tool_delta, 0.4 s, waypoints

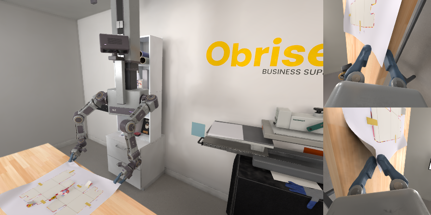R -712 713 1142, -14 50 -86, -8 -87 -49, 1. L -281 722 909, -60 50 -62, 35 87 35, 25. Base. Camera 1671, 0 22 97, 100 -1 0

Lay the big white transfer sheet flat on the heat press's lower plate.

R500500500500500500499 L498494504 B500500500
